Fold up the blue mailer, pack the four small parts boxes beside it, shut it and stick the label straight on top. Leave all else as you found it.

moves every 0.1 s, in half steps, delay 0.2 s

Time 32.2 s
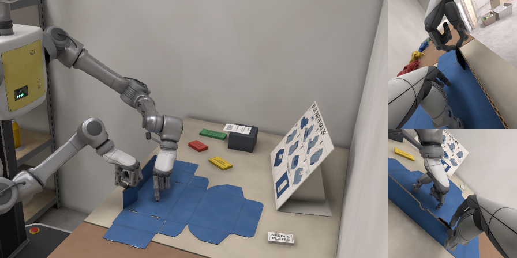C525 R456705575506600497598494481001t517534623i521556620m507547573r489544565e364694535 L480724598502600499515500599063t510503633i513395635m507453578r489456570e446672700

R517484470508468498500t499494500i498514503m500500505r500500504
R517490470504464494500t499491500i497516503m500500505r500500505
R519494470504462494500t498489500i497514502m500500504
R519496470504462494500i498510501
R521496470504462494500t500497499r500500501
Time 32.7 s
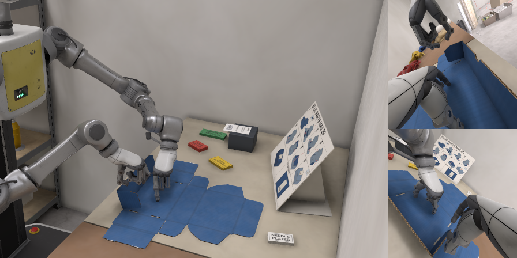C525 R461701567507600505599493510022t515523623i518575624m507547579r489544570e361687524 L480724598502600499515500599063t510503633i513395635m507453578r489456570e446672700

R521498470504462494500m500500501
R523500470506464494500t501502500
R527504465506464494500t500501500
R535508459508464494500
R553520449512466492500
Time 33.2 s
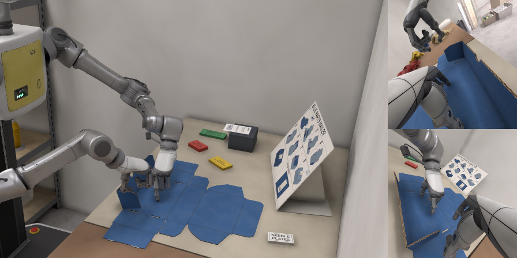C525 R467701560509599511591488539024t515522622i517579624m507547580r489544571e360677515 L480724598502600499515500599063t510503633i513395635m507453578r489456570e446672700

R573530439514468492500
R583538434516470492500
R583540436516470492500
R571546449514474492500
R553552465510480494500
